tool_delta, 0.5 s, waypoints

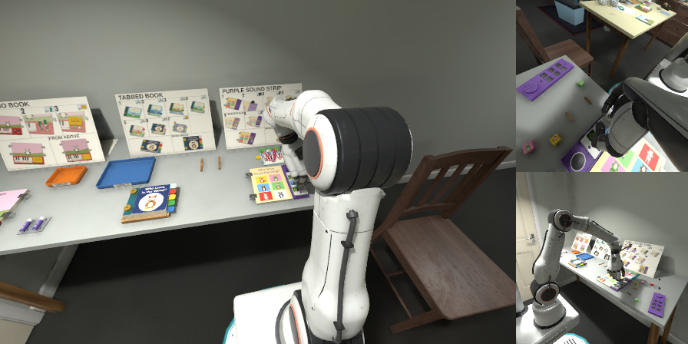R 191 566 568, 13 92 37, 53 25 -81, 10, tips 24 44 155, 25 89 157, 9 62 105, -14 57 94, -30 56 85. Base. Camera 639, 0 70 71, 100 0 0

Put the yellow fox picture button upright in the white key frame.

R538460522517512435499t500500500i500500500m500500500r500500499l500500500 B500500500
